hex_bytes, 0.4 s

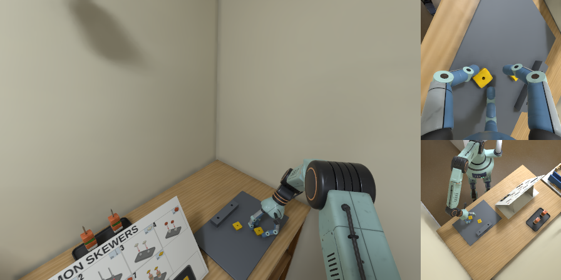R 197 699 541, -48 87 -16, -68 -25 69, 50, tips 0 -33 146, 28 17 146, -28 17 146. Base. Camera 738, 0 47 88, 100 0 0

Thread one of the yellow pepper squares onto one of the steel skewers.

7E27E7846800800800A65800800800800800800800800800800800800
